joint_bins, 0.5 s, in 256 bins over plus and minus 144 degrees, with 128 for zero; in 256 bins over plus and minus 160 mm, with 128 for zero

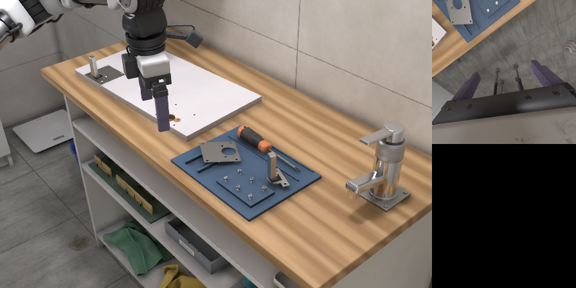R joints -47 103 71 111 71 103 112, 662 -77 254, 0 0 -100, 0 -100 0, 110. Torso joints 614. Camera 481 -944 778, 27 78 -57, 94 -35 -4

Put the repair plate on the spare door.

127 129 132 126 128 125 133 243 128
